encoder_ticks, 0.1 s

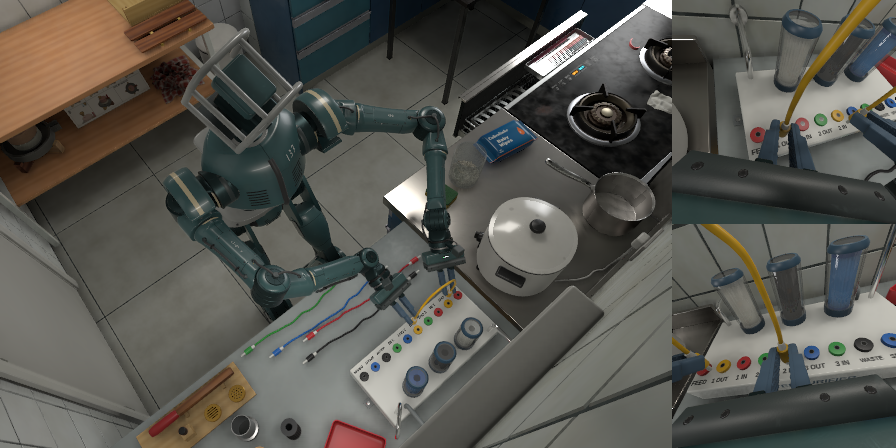R joints 82 -5 -116 76 -163 70 111, 591 94 95, 90 7 -43, 7 -100 -1, 14. L joints 70 57 -87 97 -127 32 31, 600 231 102, 69 -33 -65, -43 -90 0, 14. Torso joints 392. Base. Camera 839 -303 1424, -41 28 -87, 63 78 -5
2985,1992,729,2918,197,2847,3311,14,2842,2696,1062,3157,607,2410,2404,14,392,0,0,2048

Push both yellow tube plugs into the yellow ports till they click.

2989,1979,712,2882,209,2817,3317,0,2848,2673,1050,3131,599,2405,2417,0,394,0,0,2048
